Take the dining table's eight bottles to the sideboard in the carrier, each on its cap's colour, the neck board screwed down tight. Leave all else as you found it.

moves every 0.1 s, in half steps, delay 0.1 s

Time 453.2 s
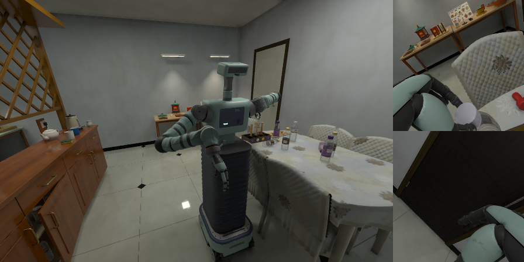C519 R520603381500600500530500405081t513490603i518589604m503590605e450581434 L673608666524595518553502415015t512480604i513443605m506463552e665539570

L499524501
L499512499
Lt501492498i501508498
Lt500498500i500502500
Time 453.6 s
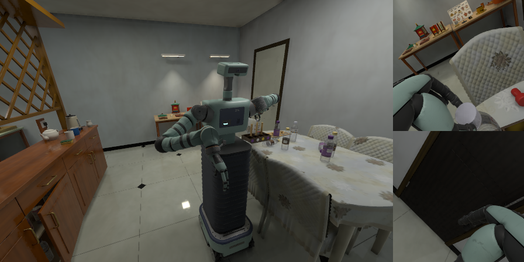C519 R520603381500600500530500405081t513490603i518589604m503590605e450581434 L673614666524595518553502415015t512480604i513443605m506463552e664542571

Lt500501500i500499500
Lt500501500i500499500
L499496501t500502500i500498500
Lt500502500i500498500
Lt500506500i500494500m500500502
Li500494500m500500505
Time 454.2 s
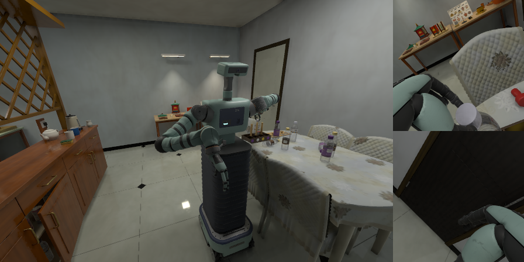C519 R520603381500600500530500405081t513490603i518589604m503590605e450581434 L673613666524595518553502415019t512483604i513440605m506463552e664542571

Lm500501507
Lm500501506
Li500499500m500500505
hold
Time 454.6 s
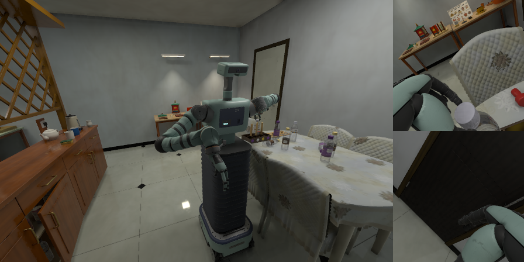C519 R520603381500600500530500405081t513490603i518589604m503590605e450581434 L673613666524595518553502415026t512488604i513434605m506464559e664542571

hold
L499494499
L499478499
L499458499
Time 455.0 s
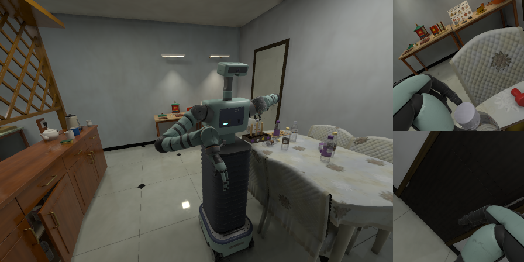C519 R520603381500600500530500405081t513490603i518589604m503590605e450581434 L673613666524595518553502415027t512488604i513434605m506463562e664542571

L499436499
L504422493t501501500i500498500
L516424476501500499500
L532436458502502496500
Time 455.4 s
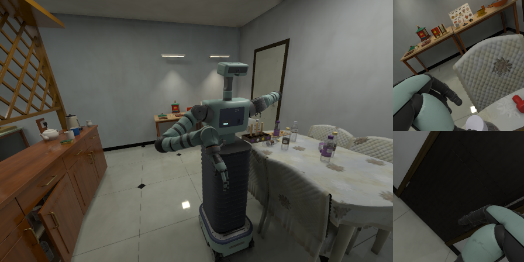C519 R520603381500600500530500405081t513490603i518589604m503590605e450581434 L674601665525595518553502415027t512488604i513434605m506463562e667536568

L550462439502502496500
L563484426502502496500
L566494421502502496500
L567496420502502496500
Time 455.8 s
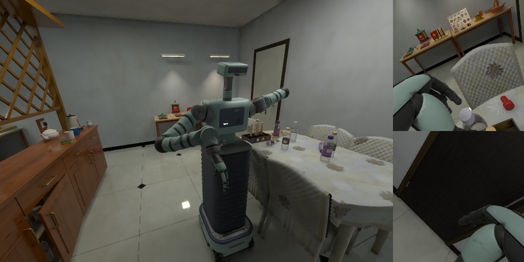C519 R520603381500600500530500405081t513490603i518589604m503590605e450581434 L684592653528594519551502414029t513489604i513432605m506463562e674530554

L566496421500502494500
L566496421502504493500e520492431
L567496422503504494500
L567496422502502496500
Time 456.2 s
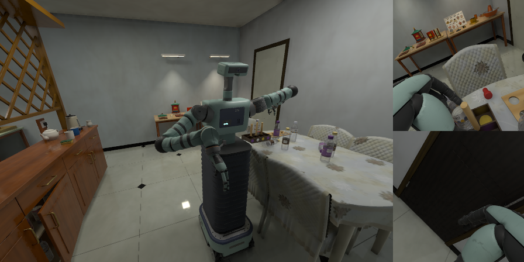C519 R520603381500600500530500405081t513490603i518589604m503590605e450581434 L700592635533592520550502413029t513489604i513432605m506463562e680526538

L567498420500502494500
L566498421500502494500
L565496424502502496500
L567496422503504494500
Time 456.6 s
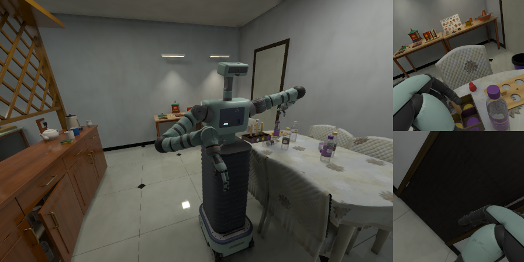C519 R521603381500600500530500405081t513490603i518589604m503590605e450581434 L717592615537590521548501412029t513489604i513432605m506463562e683529520

L567496422502504493500e501518443
L567496422502502493500e500518450
L567496422502502493500e497518453
L565496424500504494500
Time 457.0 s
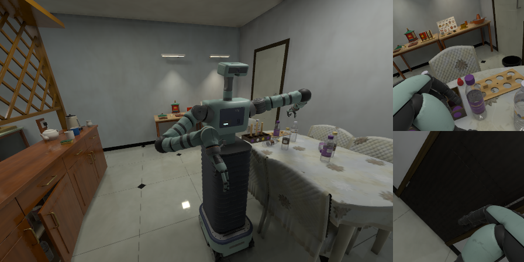C519 R521603380500600500530500405081t513490603i518589604m503590605e449581434 L731591600541589522547501412029t513489604i513432605m506463562e683532510

L565496424502504496500
L566496421503504494500
L566496421502504493500
L565496424502502493500e502526490
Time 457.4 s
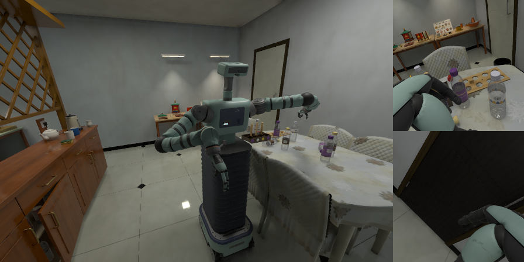C519 R521603381500600500530500405081t513490603i518589604m503590605e449581434 L748591580545586523544501410029t513489604i513432605m506463562e683541501

L561496428502502493500e501520499
L554496438500504494500e504526504
L541496453e505532509
L526496469500502497500e500522506
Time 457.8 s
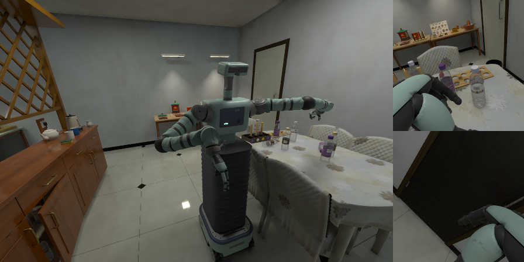C519 R521603381500600500530500405081t513490603i518589604m503590605e449581434 L761591566549584523543500410029t513489604i513432605m506463562e683545501

L512494486
hold
hold
L496496501
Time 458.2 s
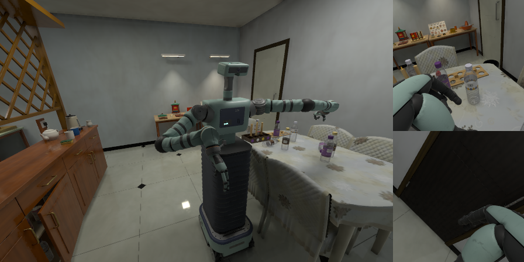C519 R521603381500600500530500405081t513490603i518589604m503590605e449581435 L765591561550584523542500409029t513489604i513432605m506463562e684548502

hold
hold
L497496506501500499500
L495492515502496496500
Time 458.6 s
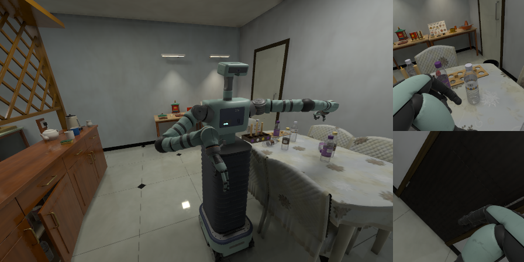C519 R521603381500600500530500405081t513490603i518589604m503590605e449581434 L765591561550584523542500409029t513489604i513432605m506463562e684547502

L495488527502492493500e501516507
L496482540503490489500e503528511
L496476548505490485500e504534513
L497468552508492479500e503540511
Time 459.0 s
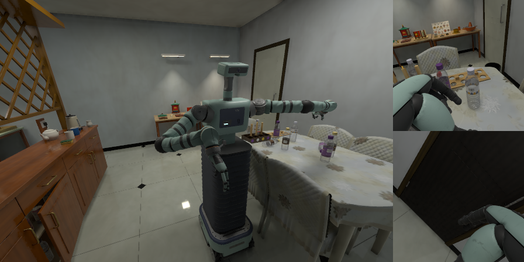C519 R521603381500600500530500405081t513490603i518589604m503590605e449581434 L764588568554579528548499412029t513489604i513432605m506463562e684553504

L504458551509494475500e501546518
L513448546509498472500e501550530
L520442533511504471500e499554534
L528440518512512469500e495558538
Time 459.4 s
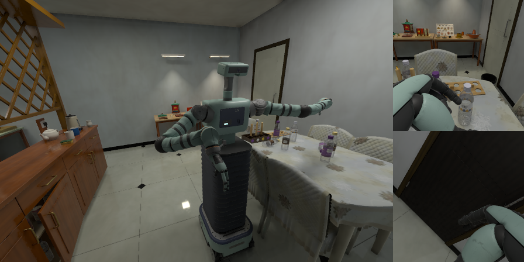C519 R521603381500600500530500405081t513490603i518589604m503590605e449581434 L767579579567566535550496413029t513489604i513432605m506463562e684563510

L537444495513522471500e493560542
L543456473513532476500e489562549
L546474453512538483500e486558555
L544498436510544493500e484552559
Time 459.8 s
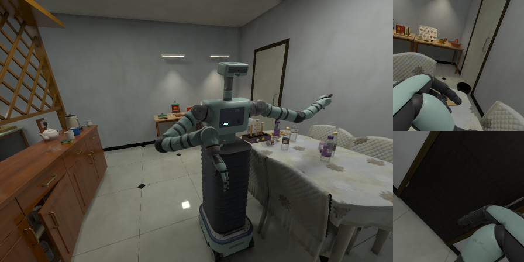C519 R521603381500600501530500405081t513490603i518589604m503590605e449581434 L777568575583548527532497405029t513489604i513432605m506463562e682576521

L538524427507546502500e480546563
L527550424505546509500e477542563
L514570428504544516500e476538562
L501584438502540523500e476530559
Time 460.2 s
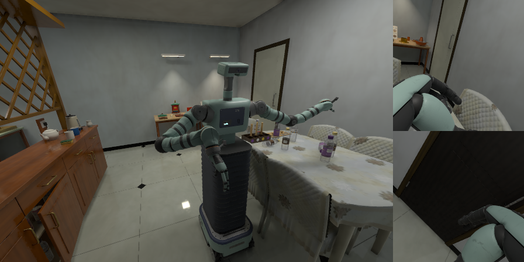C519 R521603381500600500530500405081t513490603i518589604m503590605e449581434 L784574561587549505504503400029t513489604i513432605m506463562e679583531

L491590450499536525500e478522555
L484582463498528524500e479516548
L479572475498522521500e484512538
L481554485500516517500e487508527
